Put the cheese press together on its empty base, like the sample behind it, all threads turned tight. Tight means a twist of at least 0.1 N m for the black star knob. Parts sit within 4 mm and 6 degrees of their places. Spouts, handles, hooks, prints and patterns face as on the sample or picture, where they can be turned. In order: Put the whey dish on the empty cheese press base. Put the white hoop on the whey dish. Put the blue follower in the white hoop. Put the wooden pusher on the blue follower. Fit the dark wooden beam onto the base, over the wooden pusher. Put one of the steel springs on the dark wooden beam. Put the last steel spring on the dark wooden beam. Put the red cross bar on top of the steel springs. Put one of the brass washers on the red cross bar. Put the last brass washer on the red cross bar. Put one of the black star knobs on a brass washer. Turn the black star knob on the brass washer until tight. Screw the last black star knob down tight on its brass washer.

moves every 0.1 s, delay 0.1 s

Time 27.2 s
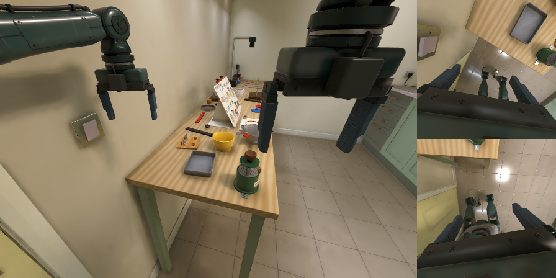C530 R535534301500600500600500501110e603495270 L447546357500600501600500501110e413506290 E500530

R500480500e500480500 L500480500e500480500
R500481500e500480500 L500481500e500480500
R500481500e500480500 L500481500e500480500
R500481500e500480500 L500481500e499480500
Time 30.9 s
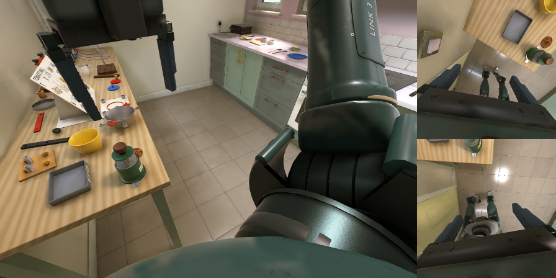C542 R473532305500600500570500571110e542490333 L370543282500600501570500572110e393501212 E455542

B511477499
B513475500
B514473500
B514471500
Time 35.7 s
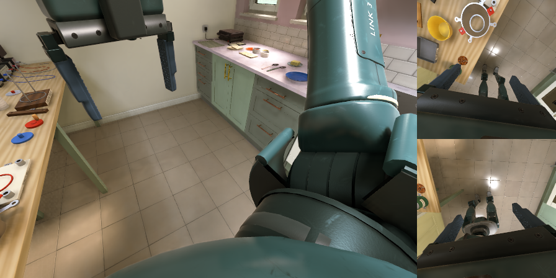C542 R473532305500600500570500571110e542490332 L370543283499600501570500571110e393501211 E455542

L495501506503507506500
L493501508504510508500
L491501510505513510500
L490501513506516512500
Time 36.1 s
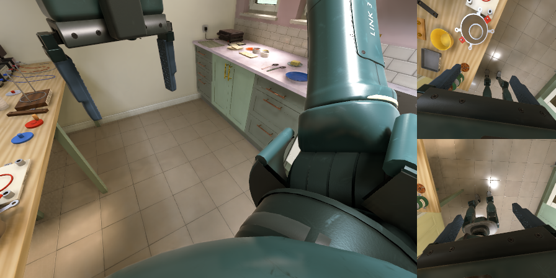C542 R473532305500600500570500571110e542490332 L367544285490599507578504562110e392501210 E455542

L490499516507520514500e499497492
L490496519508523517500e500496491
L492493522508526520500e499498490
L495491524507529522500e498499490
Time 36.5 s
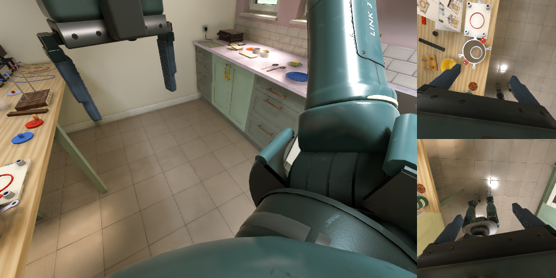C542 R473532305500600500570500571110e542491332 L363543293471593523591520536110e392500206 E455542

L499486527508532525500e498498488
L503481529508535528500e498499487
L506474529508536531500e499499486
L508466528509535535500e499499484
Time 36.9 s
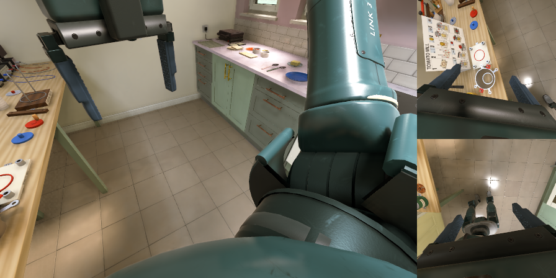C542 R473532305500600500570500571110e542491332 L363535305456573552583555493110e391500201 E455542

L510459524510533538500e498499483
L510454519511531539500e498500481
L512451513511529540500e498500481
L518452507510527542500e499501480
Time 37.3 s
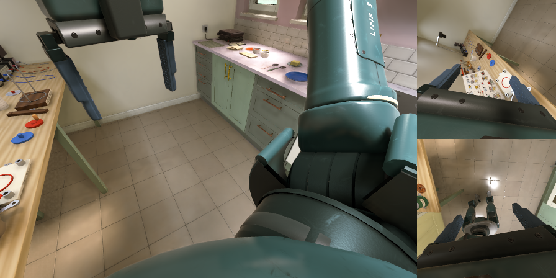C542 R473531305500600500570500571110e542490332 L367517315457536583529592475110e391499193 E455542

L526457502508526543500e499501481
L534463497507527544500e499502481
L541472492505527545500e499503480
L547485487503527546500e500504481
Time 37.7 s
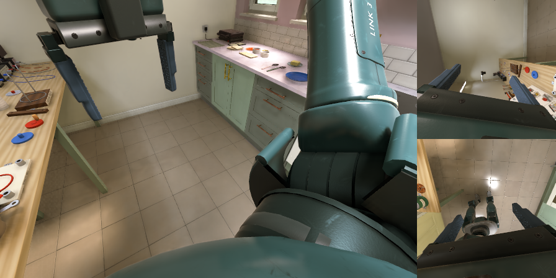C542 R473532305500600500570500571110e542491332 L380499315482504598456589488110e391500184 E455542

L549496482502527547500e500504481
L549508477501527546500e500505481
L546521472499527545500e500505482
L542532469497527545500e501505483
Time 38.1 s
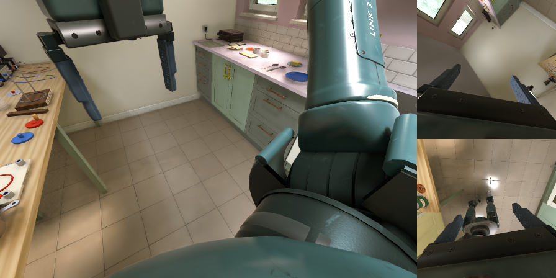C542 R473532305500600500570500571110e542490332 L402500306521504598409538518110e391502176 E455542

L537541466495527544500e501505485
L533549462492528543500e501505487
L528555458490529541500
L520557456489529538500
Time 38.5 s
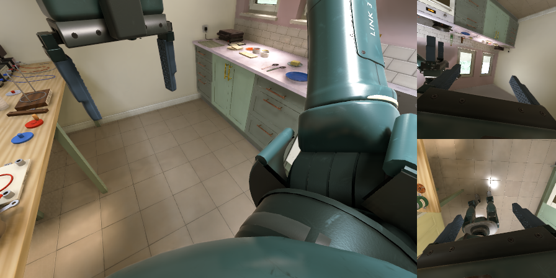C542 R473531305500600500570500571110e542490332 L418519290546536581419481555110e392504170 E455542

L512555455487528534500
L504550455486526532500e500501497
L496544456486524529500e500502498
L490539458485522527500e500501498
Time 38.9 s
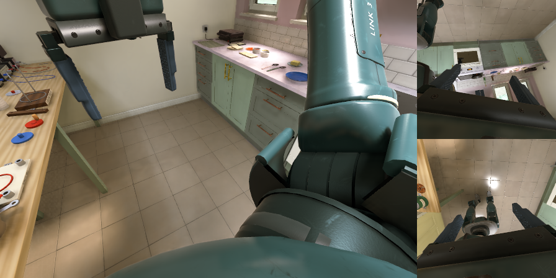C542 R473532305500600500570500571110e542491332 L422542270545574550465463586110e392505167 E455542

L485532460486520525500
L482525463487517522500
L481519467487515519500
L482514471488513517500
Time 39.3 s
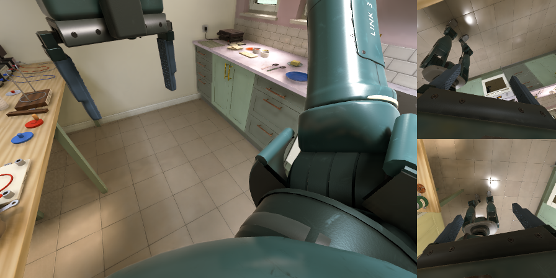C542 R473531305500600500570500571110e542490332 L415555253524594522503476597110e393505166 E455542

L483510476489510515500e499501500
L485507480491508512500
L487504484493507509500
L490502488494505507500
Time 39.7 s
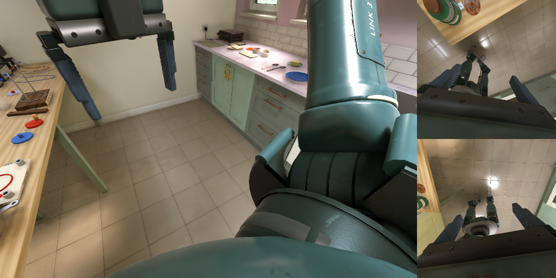C542 R473531305500600500570500571110e542490332 L407560242506600505521494598110e392505165 E455542

L493501492496503505500
L497501496
L499501499499500501500
hold
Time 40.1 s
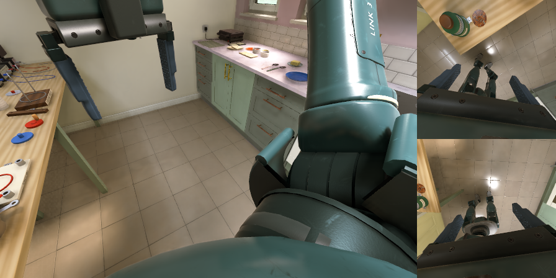C542 R473531305500600500570500571110e542490332 L405560239500600500525500597110e393505165 E455542

L500500501500500500500
hold
B501500501
B504498505
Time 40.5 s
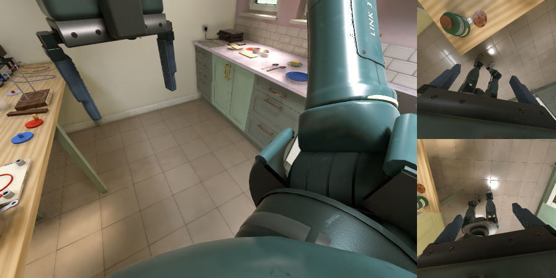C542 R473531305500600500570500571110e542490332 L405560240500600500525500597110e392505165 E455542

L500500500 B510494513
B517490521
B524487529
B530483536
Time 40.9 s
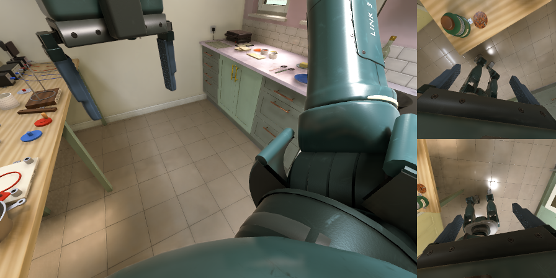C542 R473531305500600500570500571110e542490332 L405560239500600500525500597110e392505165 E455542

B536480543
B541478549
B545476555
B550474560
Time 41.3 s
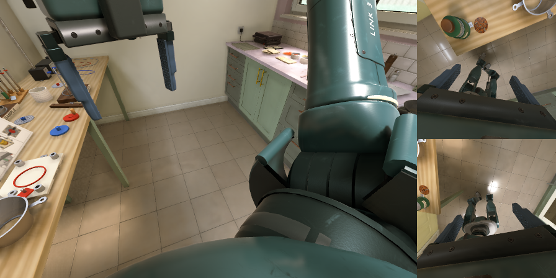C542 R473531305500600500570500571110e542490332 L405560239500600500525500597110e392505165 E455542

B554472565
B557471568
B560470571
B562469573
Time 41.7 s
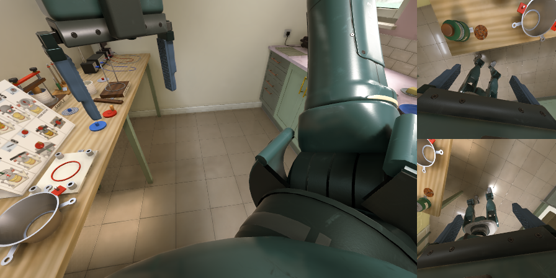C542 R473531305500600500570500571110e542490332 L405560239500600500525500597110e392505165 E455542

B563469575
B562469575
B562469574
B561469573
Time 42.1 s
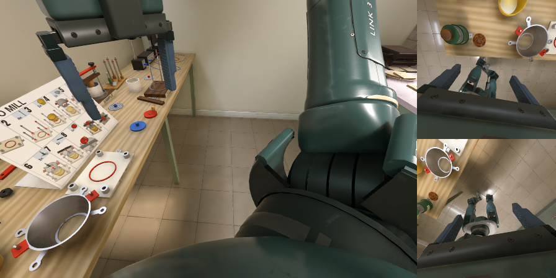C542 R473531305500600500570500571110e542490332 L405560239500600500525500597110e392505165 E455542

B559470571
B557471568
B553473564
B549475560
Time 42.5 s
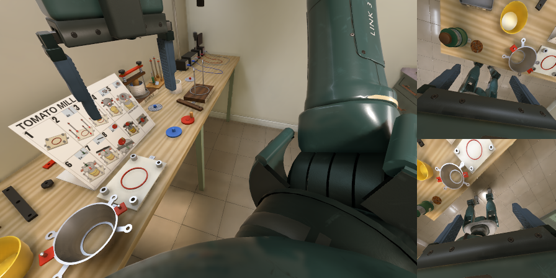C543 R473531305500600499570500571110e542490331 L405560239500600500525500597110e393505165 E455542

B545476554
B540478548
B534481542
B528485535
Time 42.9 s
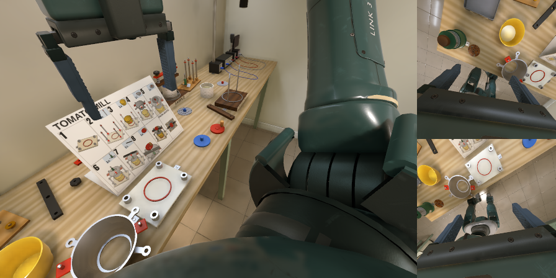C543 R473532305500600499570500571110e542490331 L405560239500600500525500597110e393505165 E455542

B522488527
B516491519
B510494512
hold
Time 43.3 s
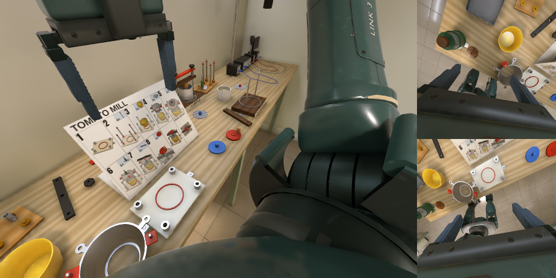C543 R473532305500600499570500571110e542490331 L405560239500600500525500597110e393505165 E455542

B499498502
B498496504
B497493508
B496491512
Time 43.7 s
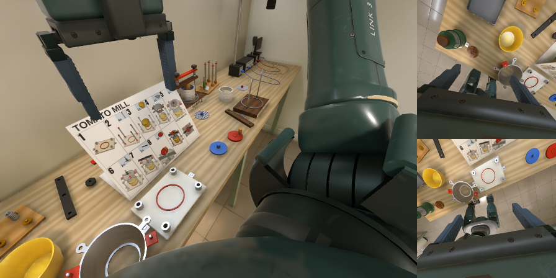C542 R473531305500600500570500571110e542490332 L405560240500600500525500597110e393505165 E455542

B496488515
B495485518
B493483520
B492480523
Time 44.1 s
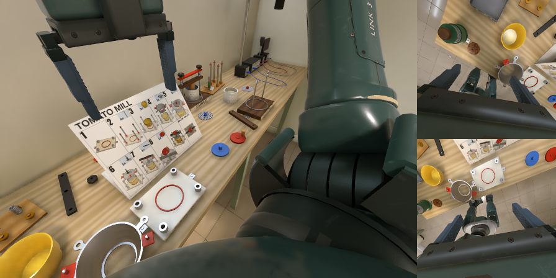C542 R473531305500600500570500571110e542490332 L405560239500600500525500597110e393505165 E455542

B492478526
B491476529
B490474531
B490472534
